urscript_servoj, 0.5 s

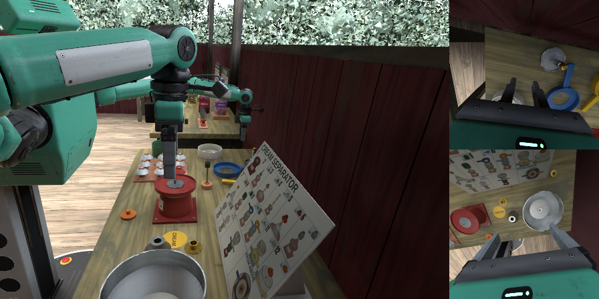R joints 147 66 -124 117 -63 98 -134, 446 -361 320, 0 -1 -100, 0 -100 1, 110. L joints 96 38 -107 54 102 -83 16, 760 406 105, -1 0 -100, 2 -100 0, 35. Torso joints 498. Base. Camera 474 -854 537, 15 92 -37, 99 -13 6
servoj([2.5685, 1.1549, -2.1670, 2.0418, -1.1045, 1.7165, -2.3382]) # right
rq_move(0) # right
servoj([1.6834, 0.6568, -1.8621, 0.9369, 1.7747, -1.4511, 0.2744]) # left
rq_move(174) # left
set_torso([0.498])
set_base([0.000, 0.000, 0.0000])

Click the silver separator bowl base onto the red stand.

servoj([2.5679, 1.1551, -2.1673, 2.0427, -1.1051, 1.7158, -2.3377]) # right
servoj([1.6822, 0.5249, -1.8751, 0.8201, 1.8094, -1.4545, 0.5421]) # left
set_base([0.000, 0.000, -0.0005])
